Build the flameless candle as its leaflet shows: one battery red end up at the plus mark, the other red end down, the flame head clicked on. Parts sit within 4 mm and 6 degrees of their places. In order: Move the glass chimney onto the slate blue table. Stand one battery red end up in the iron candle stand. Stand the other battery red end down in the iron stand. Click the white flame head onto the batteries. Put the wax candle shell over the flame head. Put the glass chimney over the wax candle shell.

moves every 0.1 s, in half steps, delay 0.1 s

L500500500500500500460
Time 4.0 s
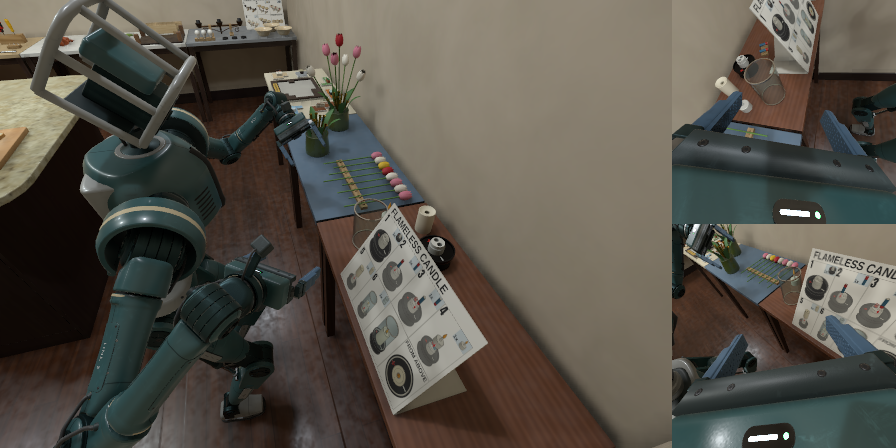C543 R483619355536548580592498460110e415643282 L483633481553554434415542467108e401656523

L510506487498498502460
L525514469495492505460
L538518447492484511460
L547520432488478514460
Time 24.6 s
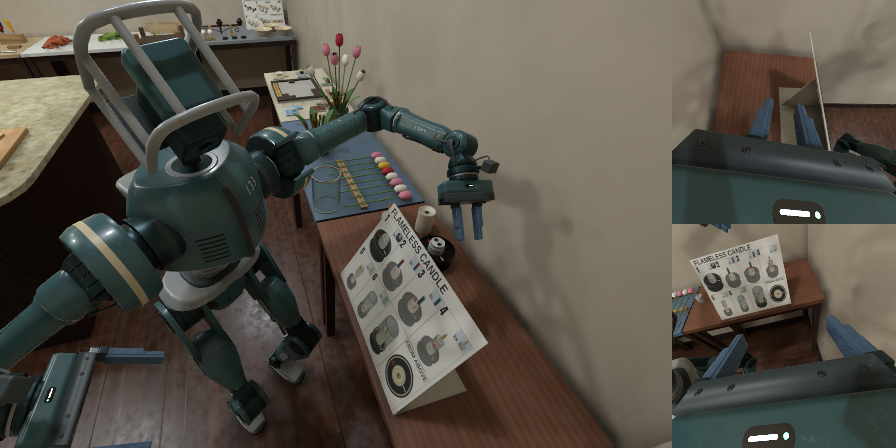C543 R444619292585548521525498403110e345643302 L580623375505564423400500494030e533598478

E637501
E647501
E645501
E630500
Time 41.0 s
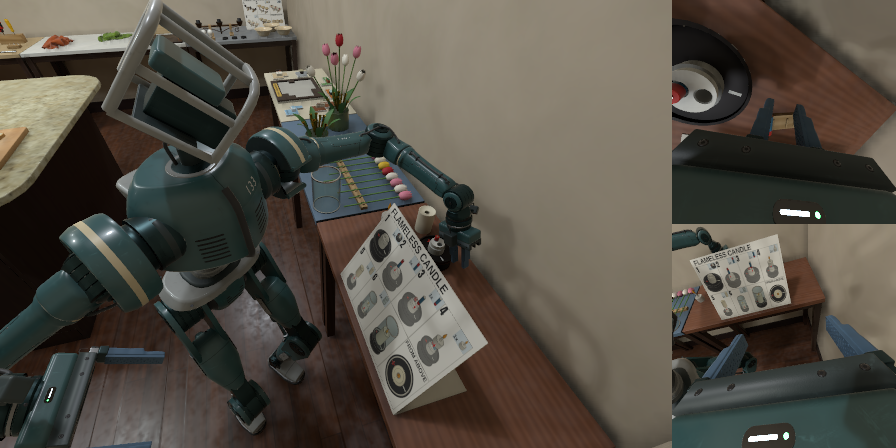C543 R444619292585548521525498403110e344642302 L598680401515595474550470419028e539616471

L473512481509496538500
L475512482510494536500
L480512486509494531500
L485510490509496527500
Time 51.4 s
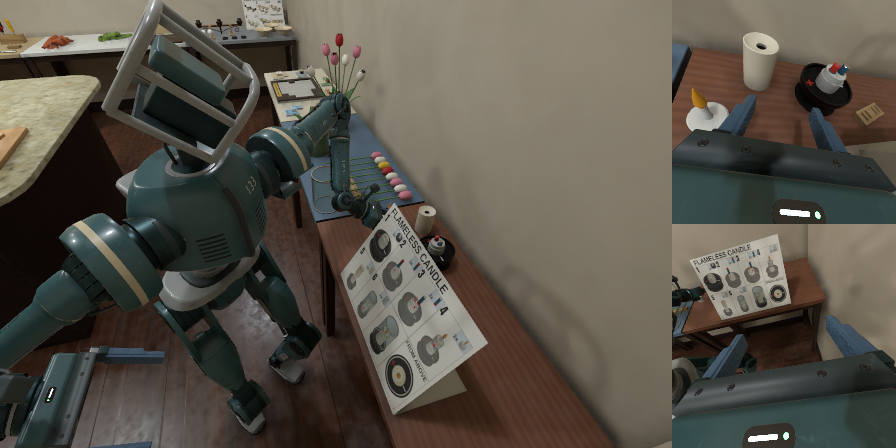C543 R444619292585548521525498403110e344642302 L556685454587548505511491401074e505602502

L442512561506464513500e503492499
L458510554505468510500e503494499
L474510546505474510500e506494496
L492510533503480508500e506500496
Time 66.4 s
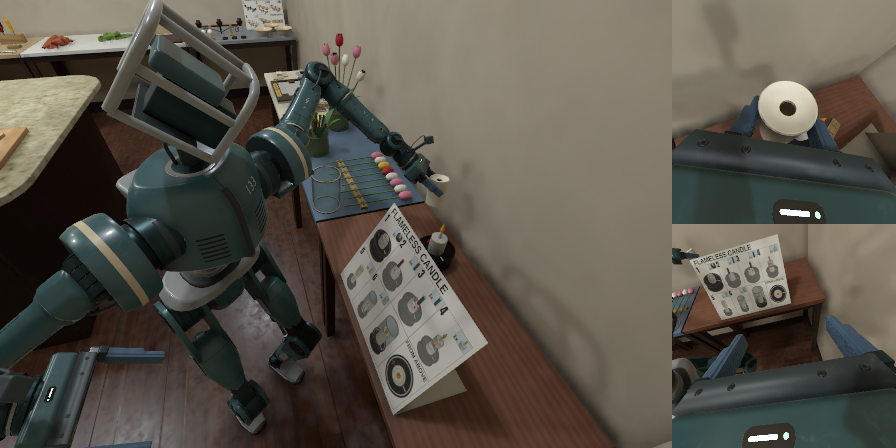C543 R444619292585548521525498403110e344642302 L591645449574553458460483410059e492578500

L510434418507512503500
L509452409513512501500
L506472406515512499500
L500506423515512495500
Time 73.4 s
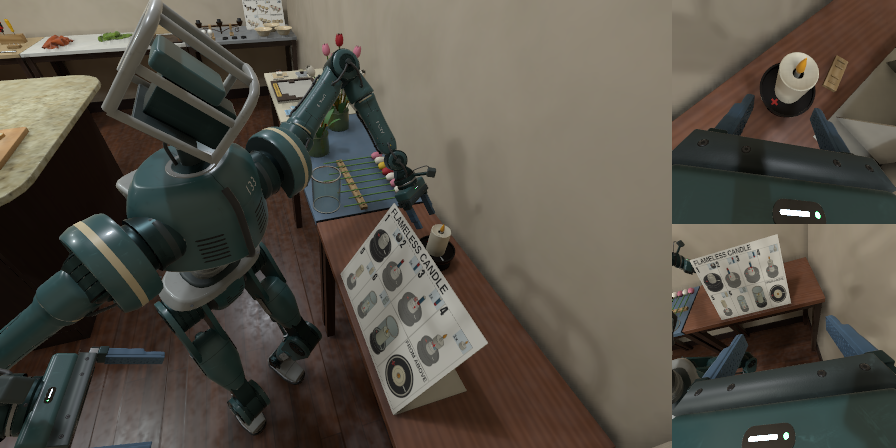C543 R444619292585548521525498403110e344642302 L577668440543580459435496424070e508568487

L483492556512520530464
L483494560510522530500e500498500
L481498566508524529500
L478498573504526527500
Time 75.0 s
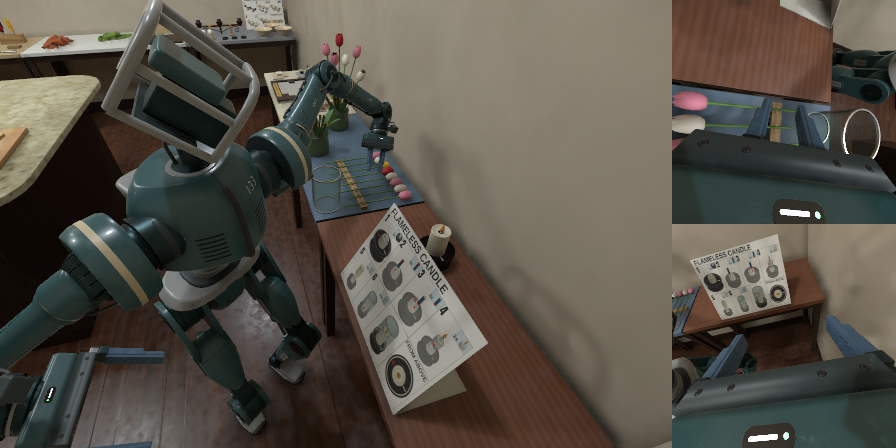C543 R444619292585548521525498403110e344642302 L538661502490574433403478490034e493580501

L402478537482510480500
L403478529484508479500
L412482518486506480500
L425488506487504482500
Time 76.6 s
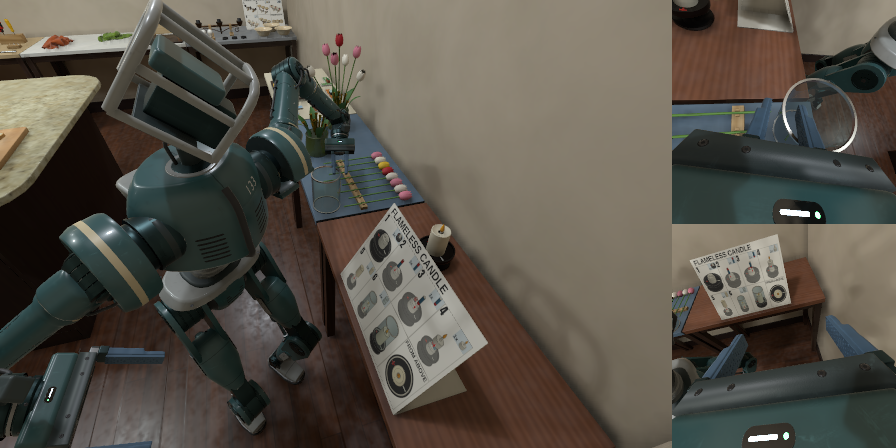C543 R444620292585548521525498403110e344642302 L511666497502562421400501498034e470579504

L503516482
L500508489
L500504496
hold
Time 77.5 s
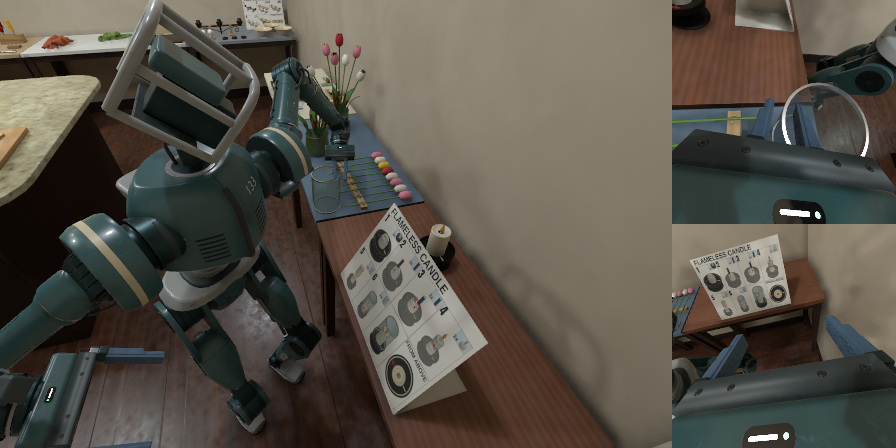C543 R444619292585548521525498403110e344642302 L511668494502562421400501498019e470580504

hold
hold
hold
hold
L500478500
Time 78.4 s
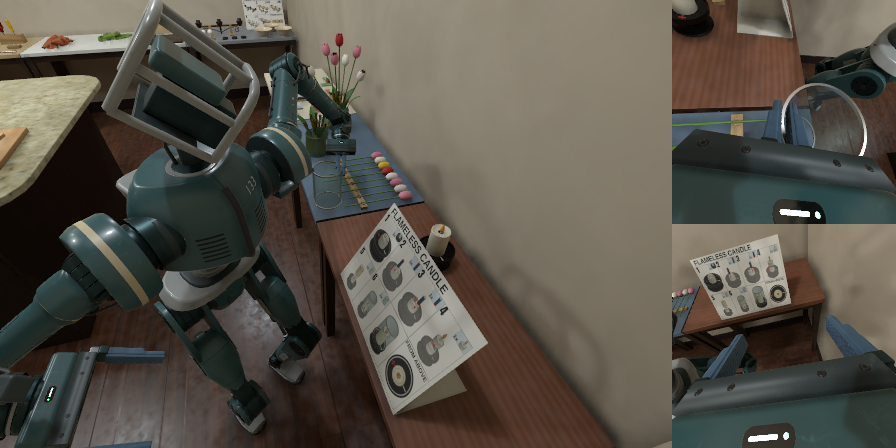C543 R444619292585548521525498403110e344642302 L516656491496563422400493500008e472572500

L585452447498494516500
L591458443499488508500
L593458441499484502500
L594456440499480497500e522482487
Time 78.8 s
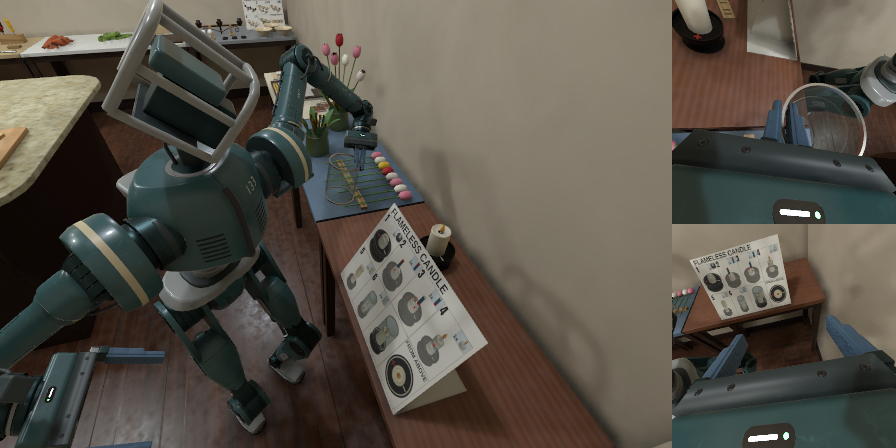C543 R444619292585548521525498403110e344642302 L534647479497562422401486493008e479568498

L594454440500478496500
L594452440500476494500
L591450441500474489500
L591448441499472487500
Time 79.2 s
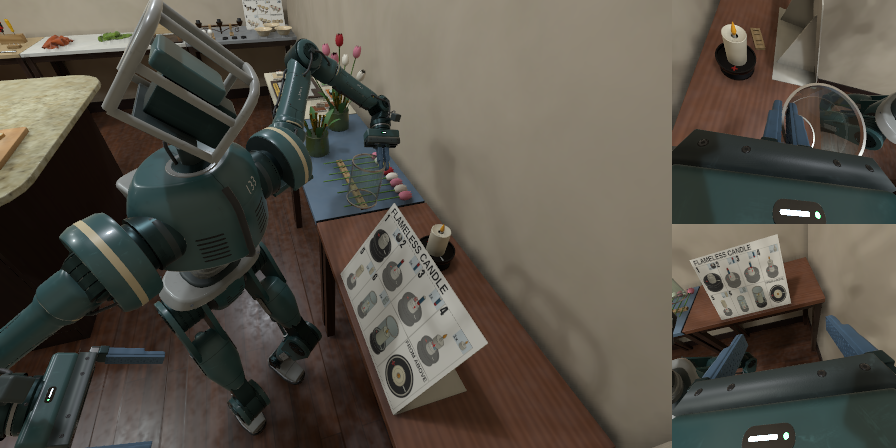C543 R444619292585548521525498403110e344642302 L551639467510562422403489479008e482565495

L591446441499472487500e510482485
L591446441498472489500e518480481
L592448439498470489500e522482483
L592450439500472489500e527484480
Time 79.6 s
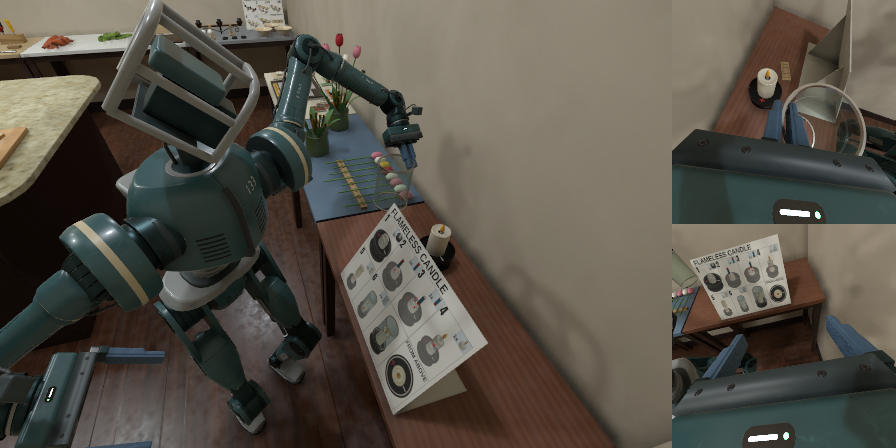C543 R444620292585548521525498403110e344642302 L569628454530560426408497460008e485561492

L592452439499472491500e535482475
L593458437500474494500
L589468440501474498500
L581484445502478501500
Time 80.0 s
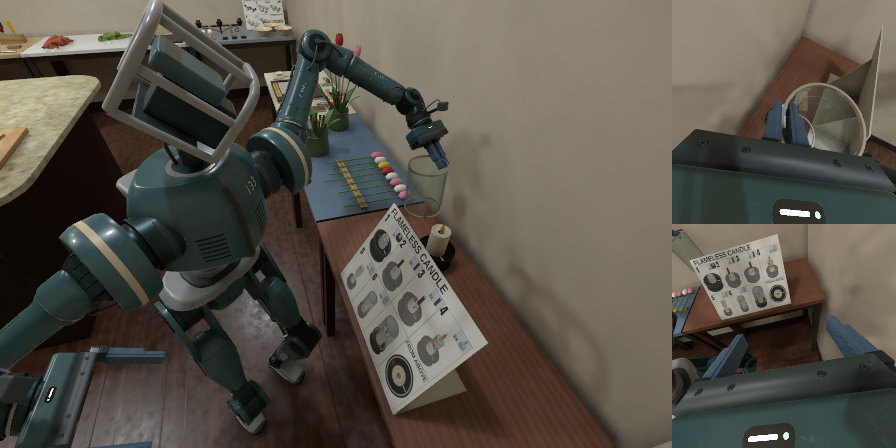C543 R444619292585548521525498403110e344642302 L590620438548558434419501442008e495558485

L567498455503482503500
L543512472502488505500
L522518487502492505500
L507514498
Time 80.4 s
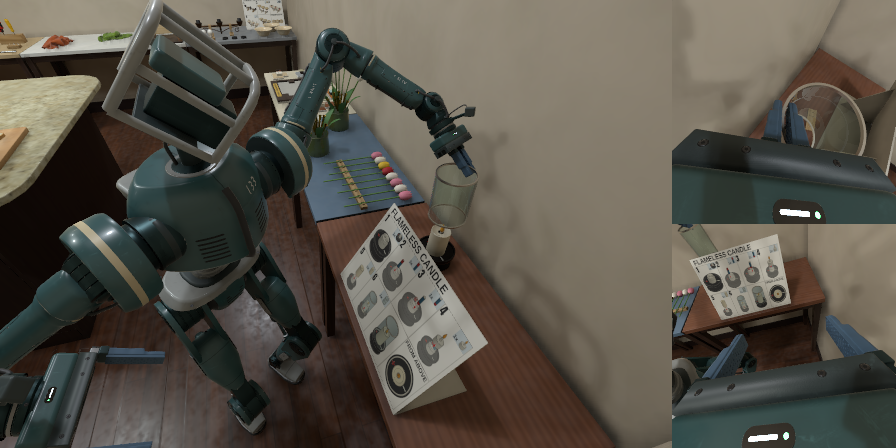C543 R444620292585548521525498403110e344642302 L600622431552562441425499434008e505556479

hold
hold
L500496500
L500500500499500502500
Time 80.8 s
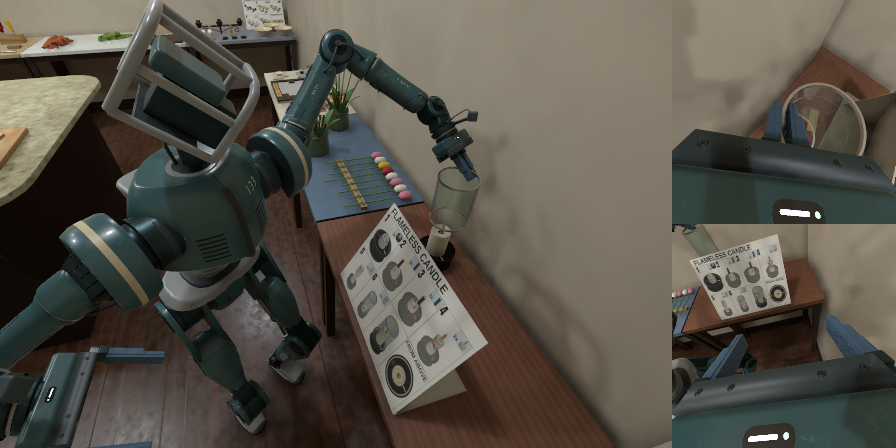C543 R444619292585548521525498403110e344642302 L600623431552562441425500434007e505557479

L499520502499500504500
L497544503500500506500e518514503
L495572502500500506500e526528510
L496588500500500506500
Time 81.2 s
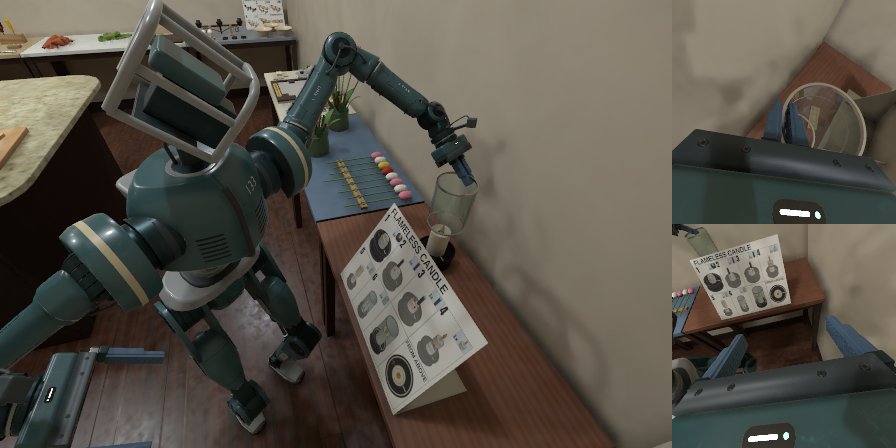C543 R444619292585548521525498403110e344642302 L600632431550564441425497434007e508560480

L496592500
L497586501
L498566499
L498546499
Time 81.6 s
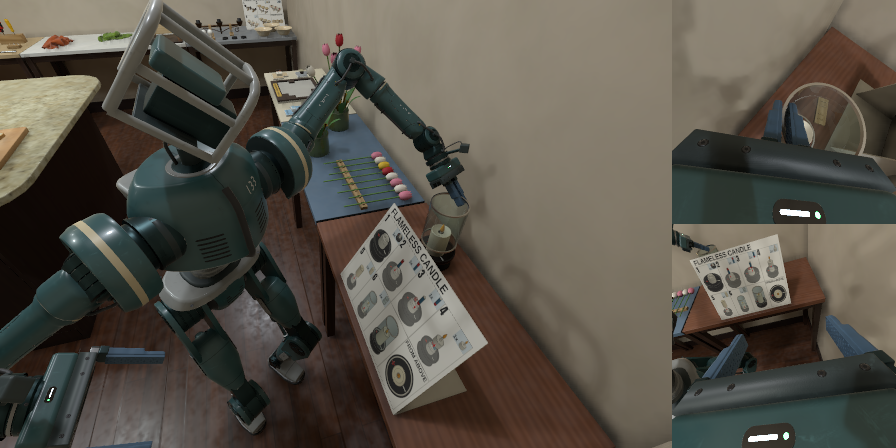C543 R444619292585548521525498403110e344642302 L600650432549564441425496434007e514571485

L498520499
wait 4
L500498500
L500500500
L500504500
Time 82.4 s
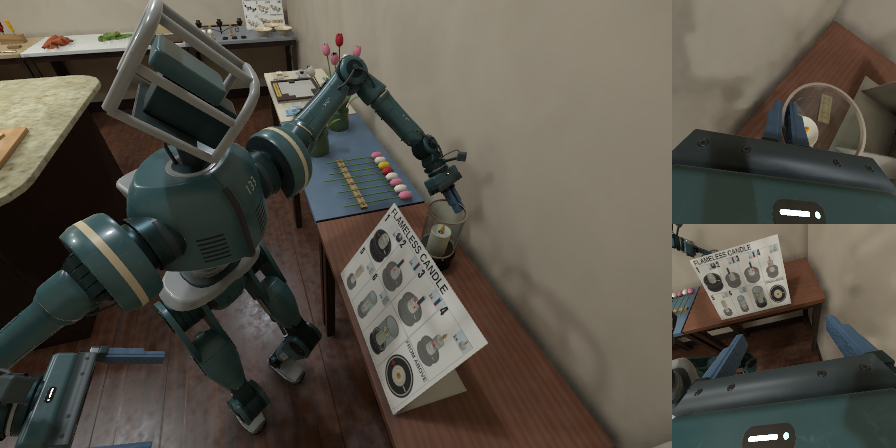C543 R444619292585548521525498403110e344642302 L600653431549564441425496434007e515573486

L500506500
L498508499
L498510499
L498510499497500501500
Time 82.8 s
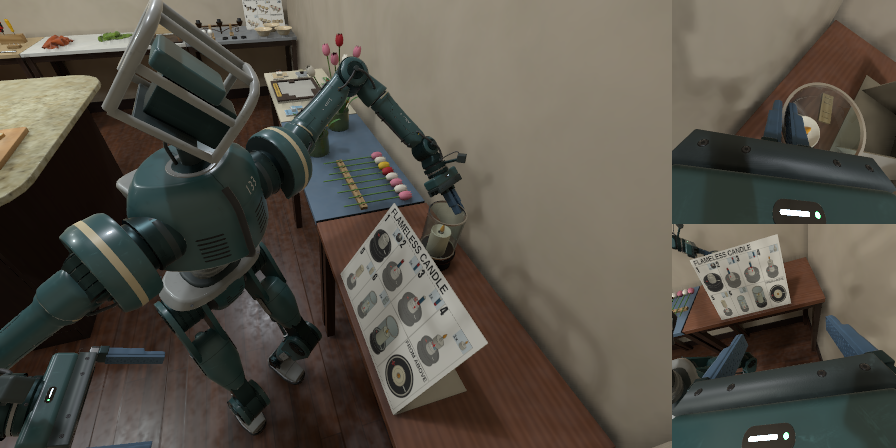C543 R444619292585548521525498403110e344642302 L600654431549564441425497434007e516575486

L499510502
L499510502
L498506499
L498502499
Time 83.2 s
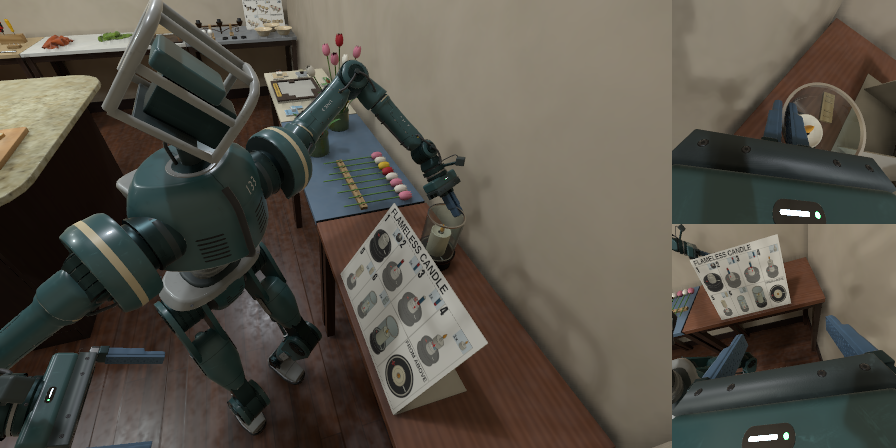C543 R444619292585548521525498403110e344642302 L600657432549564441425496434007e516577487

hold
hold
L500498500
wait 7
L500500500500500500523
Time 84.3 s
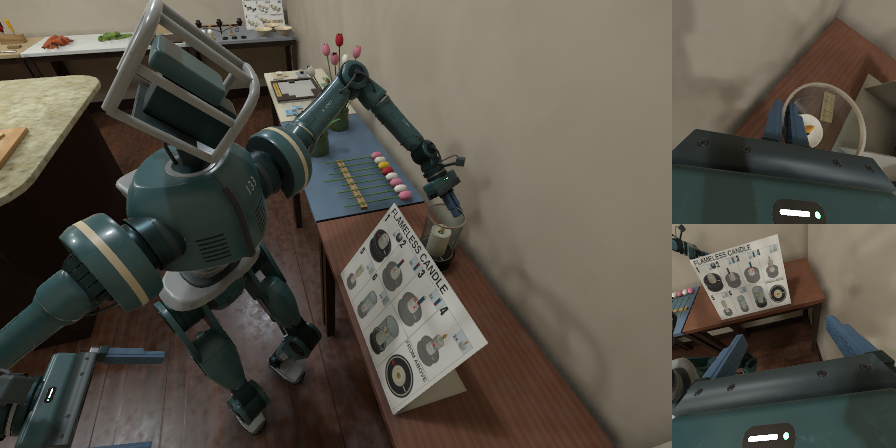C543 R444619292585548521525498403110e344642302 L600657431549564441425496434007e516577487

hold
hold
hold
hold
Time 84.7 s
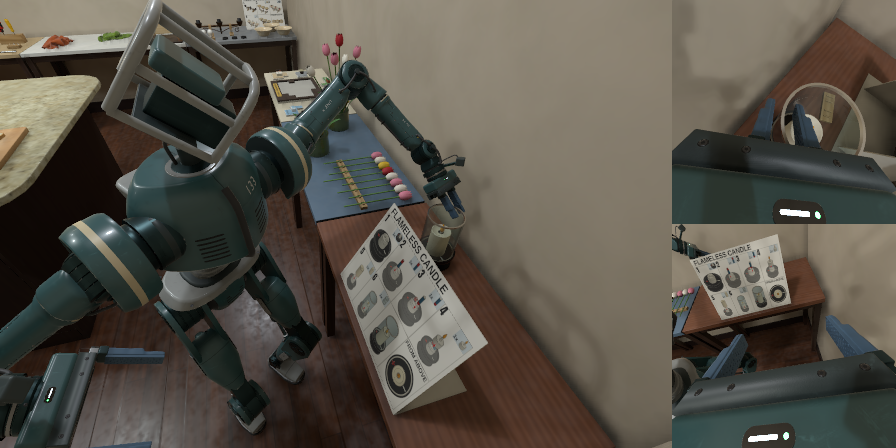C543 R444619292585548521525498403110e344642302 L600657431549564441425496434030e516577487

hold
L489490511
L479478522
L467464535
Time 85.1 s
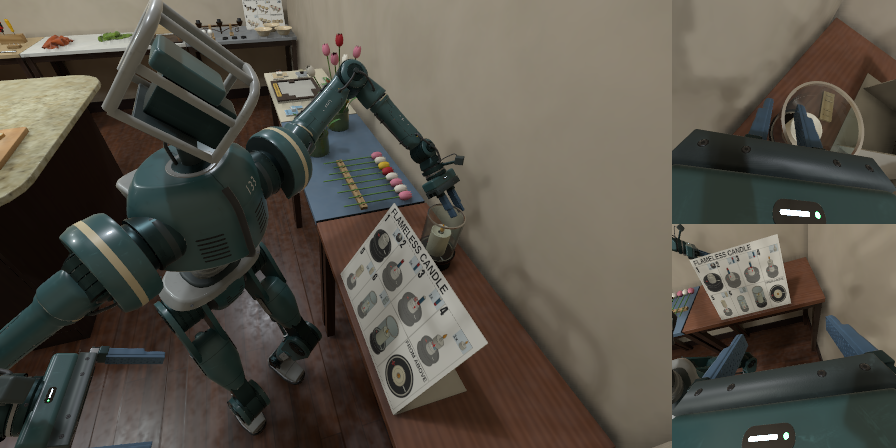C543 R444620292585548521525498403110e344642302 L598654434549564441425496434030e514575488

L460456543
L448462553
L438474562500500500529
L430492565
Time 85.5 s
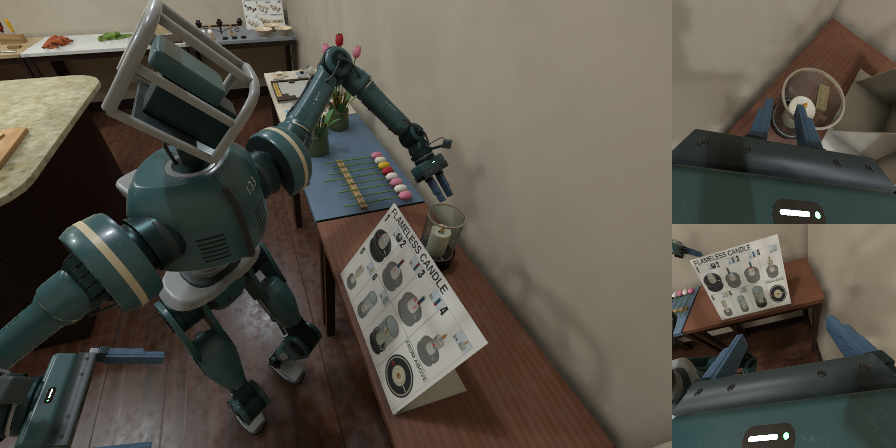C543 R444620292585548521525498403110e344642302 L587647444549564441425497434036e500568491

L428504565e433488517
L435508557499500502500
L445504548
L461500534
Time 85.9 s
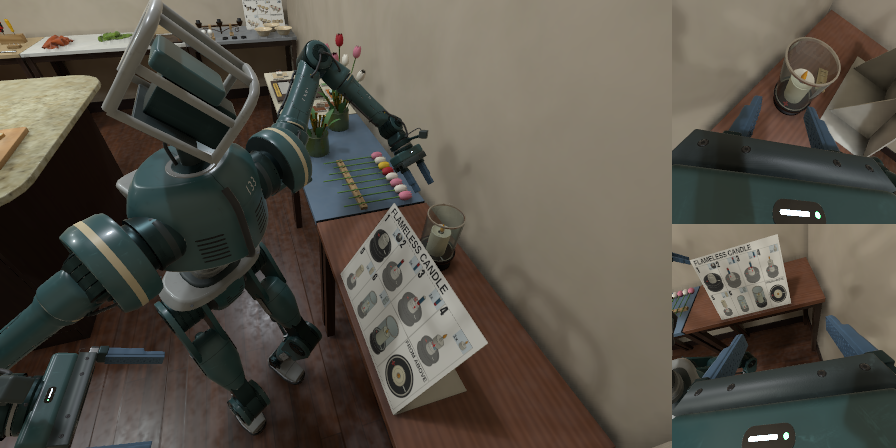C543 R444620292585548521525498403110e344642302 L574647456550563441426496433059e488566495

L474498522
L487498512
hold
hold
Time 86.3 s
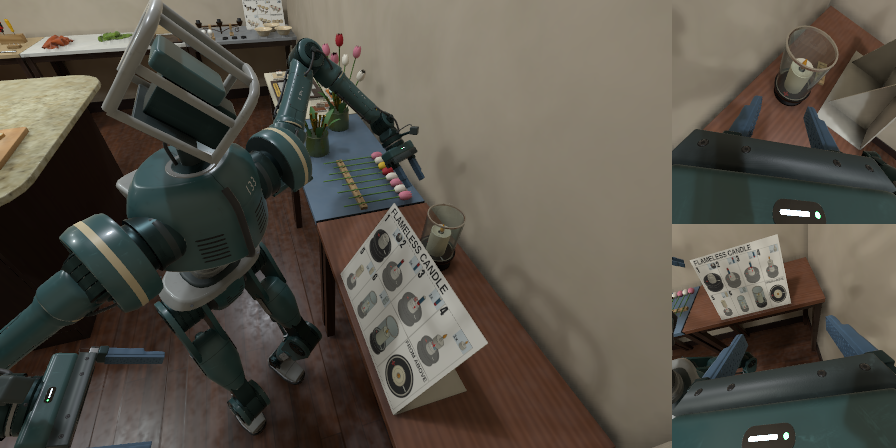C543 R444619292585548521525498403110e344642302 L571647460550564441425496433059e484565495

hold
hold
hold
hold
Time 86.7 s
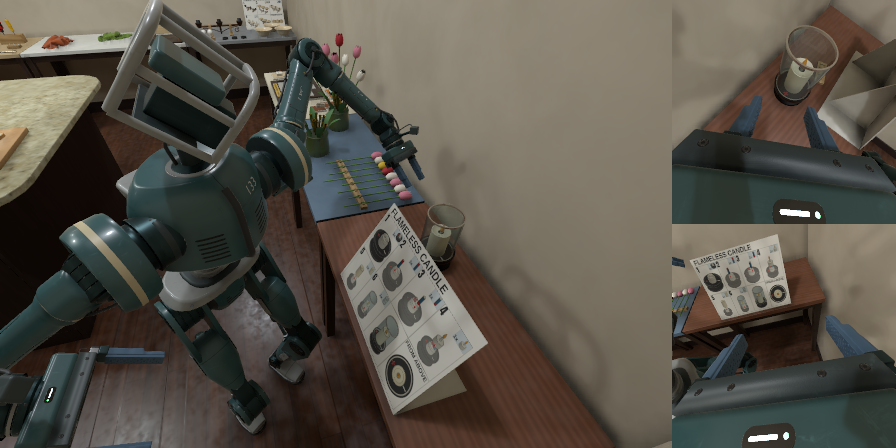C543 R444619292585548521525498403110e344642302 L571647460549564441425496434059e484565495

hold
hold
hold
hold
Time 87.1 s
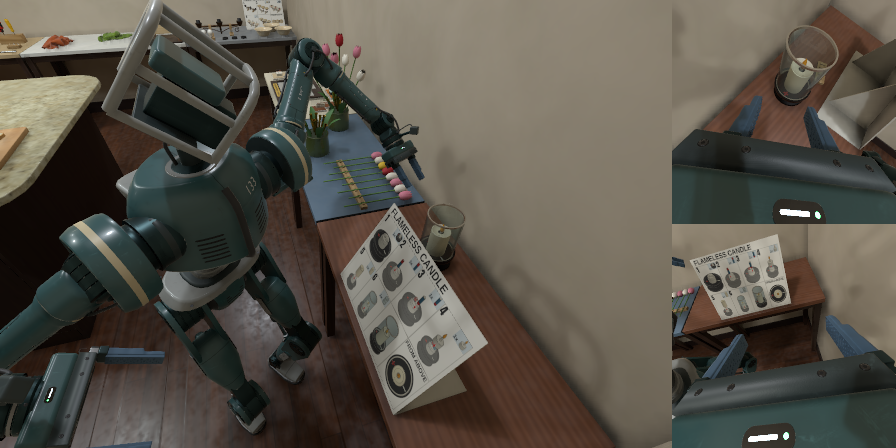C543 R444619292585548521525498403110e344642302 L571647460549564441425496434059e484565495

done
